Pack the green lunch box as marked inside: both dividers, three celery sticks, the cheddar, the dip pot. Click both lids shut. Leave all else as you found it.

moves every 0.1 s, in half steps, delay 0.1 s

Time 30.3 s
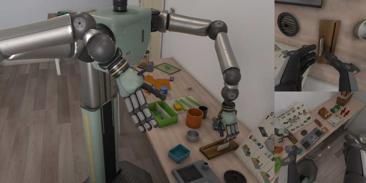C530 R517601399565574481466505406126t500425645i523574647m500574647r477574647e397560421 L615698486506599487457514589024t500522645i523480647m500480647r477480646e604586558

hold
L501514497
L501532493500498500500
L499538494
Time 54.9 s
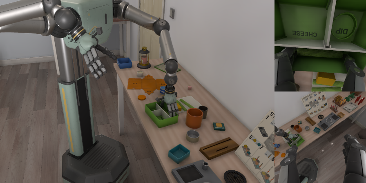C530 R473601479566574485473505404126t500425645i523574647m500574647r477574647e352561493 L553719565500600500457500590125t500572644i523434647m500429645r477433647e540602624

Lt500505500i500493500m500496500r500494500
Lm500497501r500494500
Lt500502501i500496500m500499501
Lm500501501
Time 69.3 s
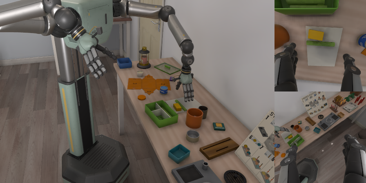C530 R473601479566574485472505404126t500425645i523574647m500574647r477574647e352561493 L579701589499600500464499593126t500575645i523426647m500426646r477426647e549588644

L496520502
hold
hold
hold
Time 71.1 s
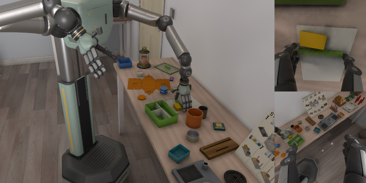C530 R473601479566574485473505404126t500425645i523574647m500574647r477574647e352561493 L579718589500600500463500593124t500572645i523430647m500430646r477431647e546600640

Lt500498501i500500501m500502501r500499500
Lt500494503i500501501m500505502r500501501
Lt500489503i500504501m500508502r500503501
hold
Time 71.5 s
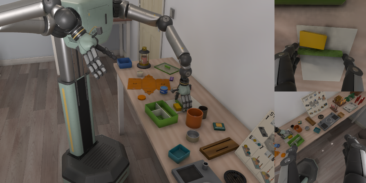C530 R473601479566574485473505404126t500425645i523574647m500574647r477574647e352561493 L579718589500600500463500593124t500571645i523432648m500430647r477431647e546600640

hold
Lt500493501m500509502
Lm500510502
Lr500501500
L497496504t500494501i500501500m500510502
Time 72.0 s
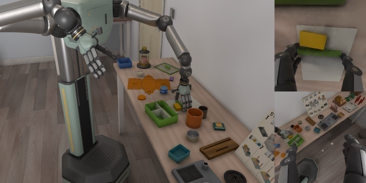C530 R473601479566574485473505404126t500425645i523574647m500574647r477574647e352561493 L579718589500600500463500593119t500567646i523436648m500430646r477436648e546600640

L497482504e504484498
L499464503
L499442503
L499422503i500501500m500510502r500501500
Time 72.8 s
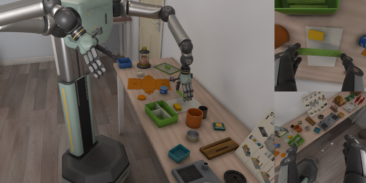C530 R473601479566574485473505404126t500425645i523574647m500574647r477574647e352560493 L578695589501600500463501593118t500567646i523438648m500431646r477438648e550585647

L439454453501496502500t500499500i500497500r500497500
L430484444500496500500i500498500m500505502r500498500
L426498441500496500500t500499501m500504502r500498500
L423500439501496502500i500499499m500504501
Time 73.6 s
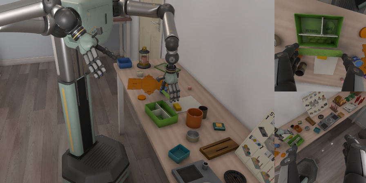C530 R473601479566574485473505404126t500425645i523574647m500574647r477574647e352561493 L550686565500600501458500591120t500570645i523435647m500432646r477434647e546581631

L483548489t500494501m500507502
L495534498t500497501m500507502
L499516503t500499501i500499500m500507502r500499500
hold
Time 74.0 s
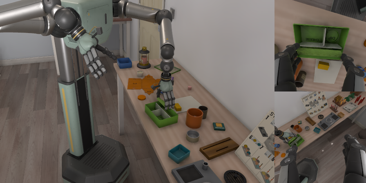C530 R473601479566574485473505404126t500425645i523574647m500574647r477574647e352561493 L545696560499600500457500590120t500568645i523436648m500430646r477436647e543588625

L499498503t500499500m500505501
Lm500505501
L502500504t500495501m500506501
L514510509
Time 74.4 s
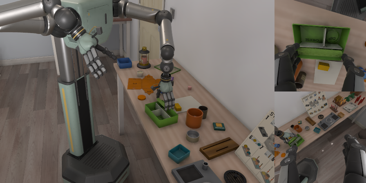C530 R473601479566574485473505404126t500425645i523574647m500574647r477574647e352561493 L545697560500600500457500590120t500570645i523435648m500432646r477435647e543589625

L526522516501498497500t500495501m500505501
L535532520t500496501
L537536523t500497501
L524536517t500498501m500505502r500499500
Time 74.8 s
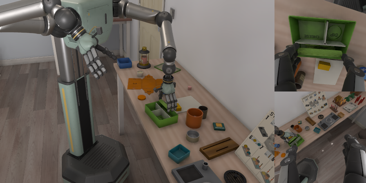C530 R473601479566574485473505404126t500425645i523574647m500574647r477574647e352561493 L550701563501600500456500590120t500569645i523435648m500431646r477435647e543591626

L508532507e493516490
L499532503
L498534501t500496501r500501500
L499536503t500493502i500501500m500506501r500502500
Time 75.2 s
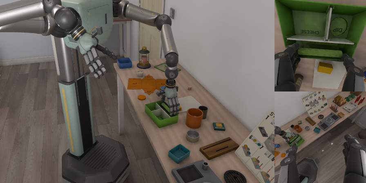C530 R473601479566574485473505404126t500425645i523574647m500574647r477574647e352561493 L554709565501600500456500590121t500570645i523435648m500432646r477434647e542596625

L499532503t500492502i500502500m500507501r500503500
L499516503
L499504503t500494502m500507502
Lt500496501i500499500m500506502r500499500
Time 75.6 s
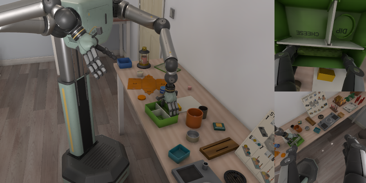C530 R473601479566574485473505404126t500425645i523574647m500574647r477574647e352561493 L554716564501600500456500590119t500568645i523437648m500431646r477437647e541600624

Lt500497501r500498500
Lt500498500m500504501
Lt500499500m500502500r500501500
Lt500500501i500501500m500499500
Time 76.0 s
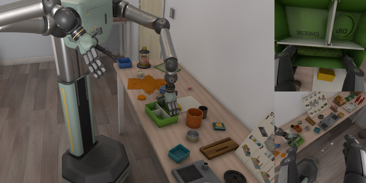C530 R473601479566574485473505404126t500425645i523574647m500574647r477574647e352561493 L554716564501600500456500590120t500569645i523436647m500431646r477435647e541600624

Lt500501500i500500501r500501500
Li500499500m500499500r500499500
Lt500501500m500499500r500498500
Lt500503500i500497500m500497500r500496500
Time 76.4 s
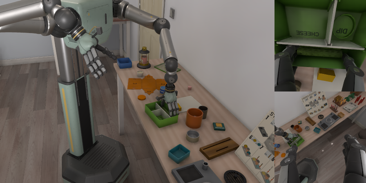C530 R473601479566574485473505404126t500425645i523574647m500574647r477574647e352561493 L553716564501600500456500590124t500570645i523435648m500429645r477436647e541600624

Lt500505500i500494500m500495500r500493500
Lt500505500i500492500m500497501r500493500
Li500491498r500495499
Li500493498m500502501
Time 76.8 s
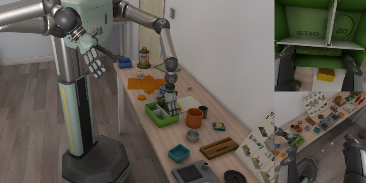C530 R473601479566574485473505404126t500425645i523574647m500574647r477574647e352561493 L553716565501600500456500590126t500576645i523426647m500424645r477428647e541600624

Lm500502501r500499500
L499498503
Li500501500r500499500
Li500503501
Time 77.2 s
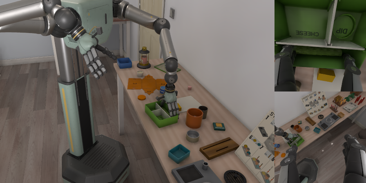C530 R473601479566574485473505404126t500425645i523574647m500574647r477574647e352561493 L553716565501600500456500590126t500576645i523422646m500426646r477426647e541600624

hold
hold
Li500502501
L499488503t500496500i500505500m500504500r500504500
L499472503t500492500i500509500m500507500r500507500
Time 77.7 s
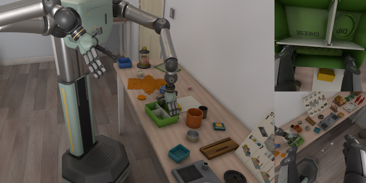C530 R473601479566574485473505404126t500425645i523574647m500574647r477574647e352561493 L553715565501600500456500590126t500575645i523426647m500427647r477427647e541600624

L499448503t500490500i500510500m500510500r500510500
L499424503t500489500i500510500m500511500r500510500e515448510
L500412504500502500500t500490500i500510500m500511500r500511500
L501408506500510500500t500492500i500511500m500511500r500511500
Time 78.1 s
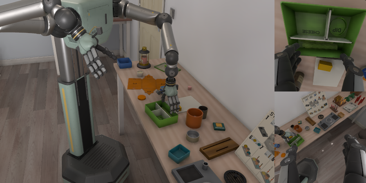C530 R473601479566574485473505404126t500425645i523574647m500574647r477574647e352561493 L554703564501600500457500590109t500565645i523437647m500438647r477438647e543593626

L505422509501518502500t500494500i500512500m500511500r500511500
L508448511501528502500t500494500i500512500m500511500r500511500
L511472512500534500500t500494500i500512500m500512500r500511500
L511482512500536500500t500492500i500512500m500512500r500511500
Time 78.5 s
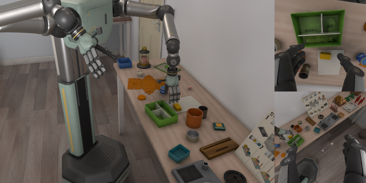C530 R473601479566574485473505404126t500425645i523574647m500574647r477574647e352561493 L555689566501600500472500596089t500557646i523451647m500451647r477451647e546582631

L511486512500536500500t500491500i500512500m500512500r500511500
L509490513500536500500t500490500i500511500m500511500r500511500e500478500
L511490512500536500500t500490499i500505500m500505500r500505500
L511492512500536500500t500490499i500504500m500504500r500505500
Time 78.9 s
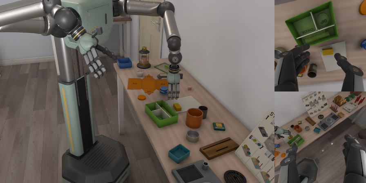C530 R473601479566574485473505404126t500425645i523574647m500574647r477574647e352560493 L558686568501600500503500600065t500547645i523465647m500465647r477464647e546577632

L512494514500534500500t500490500
L512496514500536500500t500490500
L511498512500536500500t500490499i500507499m500507499r500507499
L509498513500536500500t500499500i500501500m500501500r500501500
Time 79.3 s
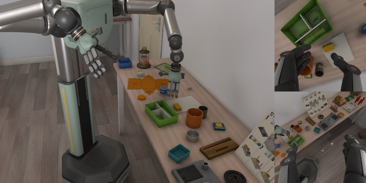C530 R473601479566574485473505404126t500425645i523574647m500574647r477574647e352560493 L560685570501600500527500596054t500538645i523466647m500467647r477466647e547575633

L509496513500534500500t500499500
L511498512500534500500t500499500
L511500512500536500500t500499500e500504500
L511500512500536500500m500499500e503508505
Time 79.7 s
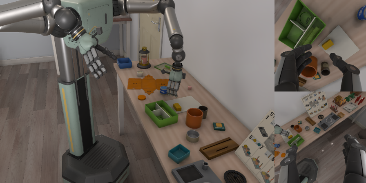C530 R473601479566574485473505404126t500425645i523574647m500574647r477574647e352560493 L563685573501600500552500586050t500536645i523468647m500468647r477468647e547573634

L509502513500536500500e501502502
L509502513500536500500e500498500
L509504513500536500500e502508504
L511504512500534500500e503514505
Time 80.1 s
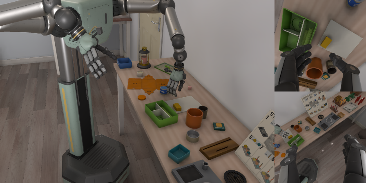C530 R473601479566574485473505404126t500425645i523574647m500574647r477574647e352560493 L565686575500600500576500565050t500535645i523468647m500467647r477468647e547574636

L512506514500534500500e502510504
L511510512498536501500e504510507
L509514513498536501500e503514505
L509520513500536500500e499520498
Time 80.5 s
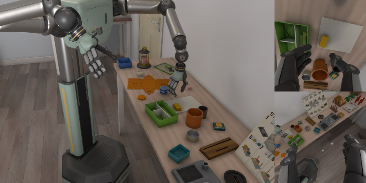C530 R473601479566574485473505404126t500425645i523574647m500574647r477574647e352560493 L568688577500600500589500546050t500535645i523468647m500467647r477468647e548575637

L508532511500532500500e504532498
L506550508500524500500e498546492
L505554506499514498500e496540488
L502544504499506498500
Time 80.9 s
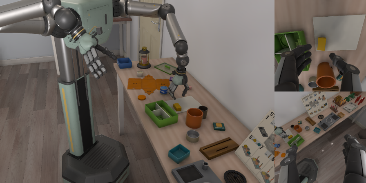C530 R473601479566574485473505404126t500425645i523574647m500574647r477574647e352561493 L570697579499600500597500526050t500535645i523468647m500467647r477468647e548582638

L499526503
L497512504
hold
hold
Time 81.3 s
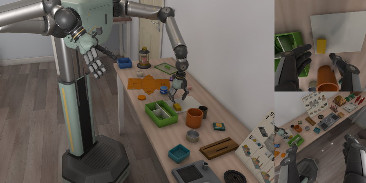C530 R473601479566574485473505404126t500425645i523574647m500574647r477574647e352561493 L570702579500600500597500524050t500535645i523468647m500467647r477468647e547586636

L501514506500498500500
L502532508
L500544509500498500500
L501546506500496500500
L500538504
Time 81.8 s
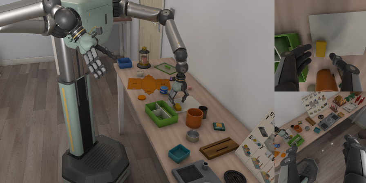C530 R473601479566574485473505404126t500425645i523574647m500574647r477574647e352561493 L570710580500600500597500526050t500535645i523468647m500467647r477468647e546593634

L499526503
L499514503
hold
hold
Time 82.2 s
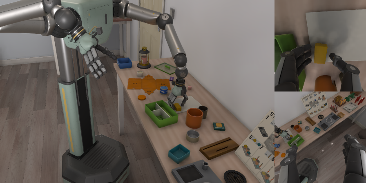C530 R473601479566574485473505404126t500425645i523574647m500574647r477574647e352561493 L570715580500600501596500527050t500535645i523468647m500467647r477468647e546595633

hold
Lt500497500i500504500m500504500r500504500
Lt500493500i500507500m500507500r500507500
Lt500490500i500510500m500510500r500510500
Lt500488500i500505500m500505500r500506500
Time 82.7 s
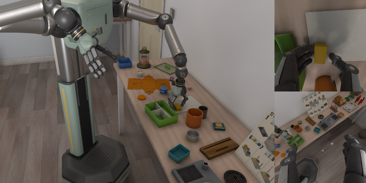C530 R473601479566574485473505404126t500425645i523574647m500574647r477574647e352561493 L570715580500600500596500527040t500531645i523473647m500473647r477473647e546595633

Lt500495500i500505500m500505500r500506500
Lt500495500i500504500m500505500r500504500
Lt500498499i500502499m500503499r500503499
Lt500496499i500503499r500503499
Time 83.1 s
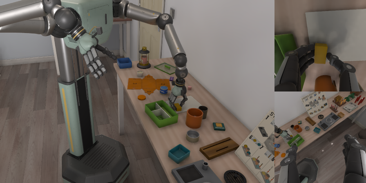C530 R473601479566574485473505404126t500425645i523574647m500574647r477574647e352561493 L570715580500600500596500527031t500526645i523477647m500477647r477477647e546595633

Lm500502499r500503499
hold
hold
L499480503
L499456503
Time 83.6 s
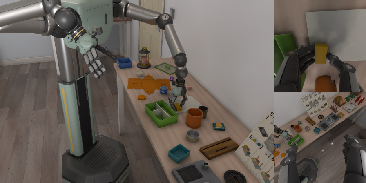C530 R473601479566574485473505404126t500425645i523574647m500574647r477574647e352561493 L570715580500600501596500527031t500526645i523477646m500477646r477477647e546595633

L499430503
L496410502
L495402498500492500500e508438516
L489410492500482500500e504442507
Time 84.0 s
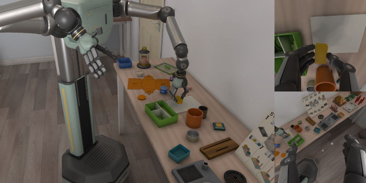C530 R473601479566574485473505404126t500425645i523574647m500574647r477574647e352561493 L570698580500600500596500527031t500526645i523477646m500477646r477478647e548586638

L483434484500474500500e499466498
L478462480501466502500
L478480480501464502500
L477488478500464500500
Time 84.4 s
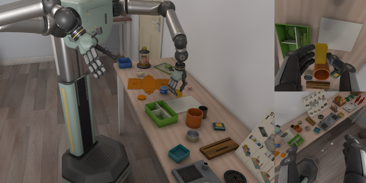C530 R473601479566574485473505404126t500425645i523574647m500574647r477574647e352561493 L566686575500600500586500551031t500526645i523477646m500477646r477478647e548578638

L475494479500462500500
L476498481500462500500
L478498480500464500500
L477498478500464500500
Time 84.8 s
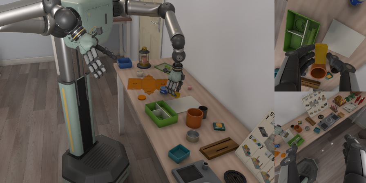C530 R473601479566574485473505404126t500425645i523574647m500574647r477574647e352561493 L561685570500600500568500573031t500526645i523477646m500477646r477478647e547581635

L477498478500462500500
L477498478500462500500
L477498478498464501500
L476500481498464501500e492506481
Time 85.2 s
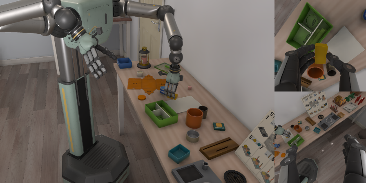C530 R473601479566574485473505404126t500425645i523574647m500574647r477574647e352561493 L557685565500600501548500588031t500526645i523477646m500477646r477478647e546583632

L476498481500462500500
L477496478500462500500
L477498478499464498500t500496499
L477498478500464500500e488496473
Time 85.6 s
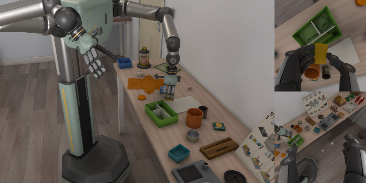C530 R473601479566574485473505404126t500425645i523574647m500574647r477574647e352560493 L551685559500600500518500598031t500525645i523477646m500477646r477478647e544585627

L476500481500462500500e488494473
L478498480500462500500
L477500478500464500500
L475504479500464500500e485500467
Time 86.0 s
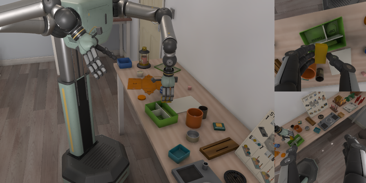C530 R473601479566574485473505404126t500425645i523574647m500574647r477574647e352561493 L547685555500600500493500600031t500525645i523477646m500477646r477478647e543585623

L475512479500462500500e482502471
L478518480499464498500e484516470
L480536483500468500500
L484550486498472501500
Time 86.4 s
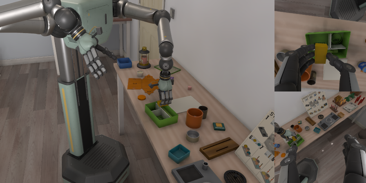C530 R473601479566574485473505404126t500425645i523574647m500574647r477574647e352561493 L542690549500600501463499593031t500525645i523477646m500477646r477478647e538589616

L489550492498484501500
L497536499
L499520503499500498500
hold
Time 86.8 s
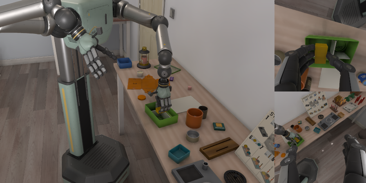C530 R473601479566574485473505404126t500425645i523574647m500574647r477574647e352561493 L541699548500600500456500590031t500525645i523477646m500477646r477478647e536594614

hold
hold
L499512503
L498528505
L497540506
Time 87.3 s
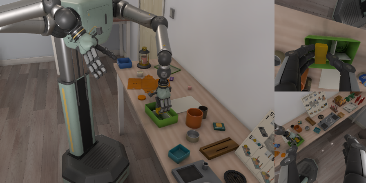C530 R473601479566574485473505404126t500425645i523574647m500574647r477574647e352561493 L541700547500600500456500590031t500525645i523477646m500477646r477478647e536596614

L497542504
L499542503
L499538503
L499532503
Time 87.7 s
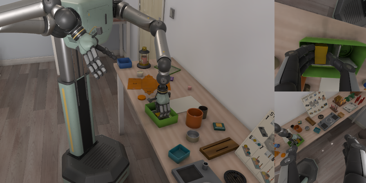C530 R473601479566574485473505404126t500425645i523574647m500574647r477574647e352561493 L540710548500600500456500590031t500525645i523477646m500477646r477478647e533602612

L499524503
L499512503
hold
hold
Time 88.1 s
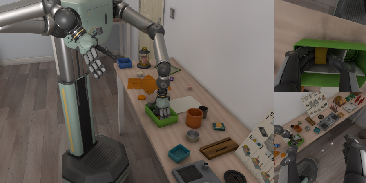C530 R473601479566574485473505404126t500425645i523574647m500574647r477574647e352561493 L540715548500600500456500590030t500525645i523477646m500477646r477478647e531605611

Lt500497499i500501500r500502500
L499500503t500499500i500499500m500499500r500499500
Lt500503500i500497500m500497500r500496500
Lt500504500i500496500m500496500r500496500
Li500496500m500496500r500496500
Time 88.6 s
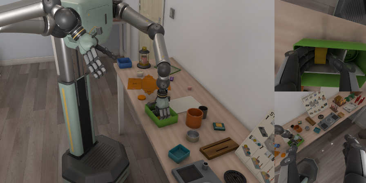C530 R473601479566574485473505404126t500425645i523574647m500574647r477574647e352561493 L540715548500600500456500590031t500525645i523477646m500477646r477476647e531605611

L499500503t500505500i500495500m500495500r500496500
Lr500495499
Lt500507501i500495501m500495501r500495500
Lt500508501i500494501m500494501
